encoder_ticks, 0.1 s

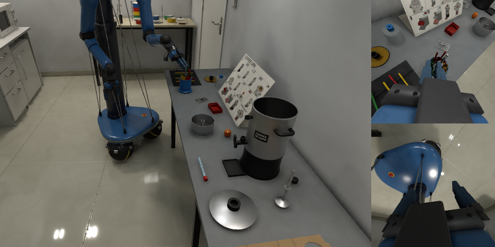R joints 10 -35 99 0 -73 -5, 136 -225 636, -15 3 -99, -9 -100 -2, 94. L joints -28 10 97 -21 -61 27, 617 11 914, 77 -5 -64, -6 -100 0, 14. Torso joints 685. Base. Camera 1500 -1276 1520, -46 69 -56, 82 57 3
2162,1652,3170,2049,1221,1992,94,1730,2163,3153,1806,1349,2357,14,685,0,0,2048

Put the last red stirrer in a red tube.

2162,1652,3169,2049,1221,1991,94,1729,2163,3153,1806,1349,2357,14,685,0,0,2048
